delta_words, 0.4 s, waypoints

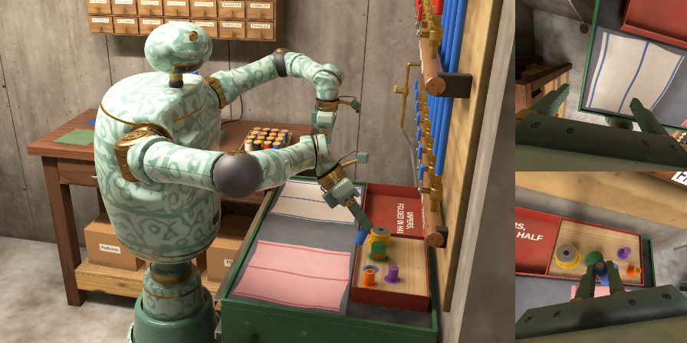R 249 648 1130, 59 77 -26, 4 -35 -94, 21. L 203 631 1568, 0 100 0, -23 0 -97, 110. Base. Camera 771, 0 41 91, 100 1 0

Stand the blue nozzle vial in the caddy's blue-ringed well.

R right 3 up 4 near 41 tipaway 12 cw 8 tipright 22 close 2 L right 0 tipaway 0 B500500500
